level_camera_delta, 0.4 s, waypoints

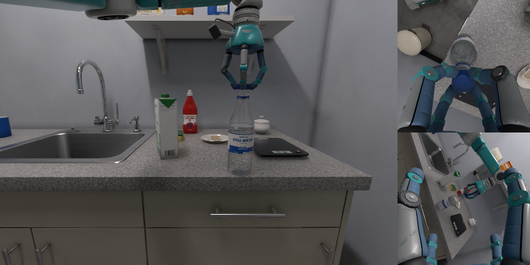R 230 -112 38, -59 7 80, 76 -26 59, 126, tips 0 -73 123, 72 0 123, 0 72 123, -72 0 123. L 108 -19 449, 1 100 0, -97 1 24, 24, tips 0 17 121, 19 0 122, 0 -20 122, -19 0 122. Camera 209, 0 22 98, 100 0 0

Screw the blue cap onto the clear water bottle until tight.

R500500500500500500500 L500514500500500500486t500477485i465498473m500537470r535498473
